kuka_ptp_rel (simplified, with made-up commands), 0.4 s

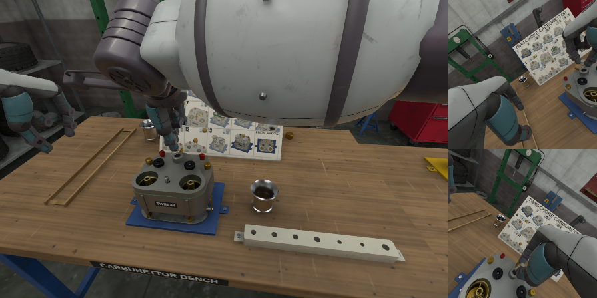R joints 148 31 -101 109 69 -71 76, 761 35 1021, 6 1 -100, 99 14 7, 0, tips 21 44 153, 24 71 155, 9 56 78. L joints 152 66 -100 120 76 -74 55, 702 280 1043, 1 0 -100, -100 3 -1, 23, tips 22 -28 153, 22 -89 155, 9 -54 92. Torso joints 301. Camera 385 -147 1284, 80 14 -59, 16 -99 -1

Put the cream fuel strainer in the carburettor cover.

R: PTP_REL {A1 -1.01, A2 -0.17, A3 0.06, A4 -0.78, A5 1.29, A6 0.03, A7 -0.89}
L: PTP_REL {A1 0.01, A2 0.06, A3 0.01, A4 0.03, A5 0.01, A6 0.01, A7 -0.02}
L: GRIP(23.2)
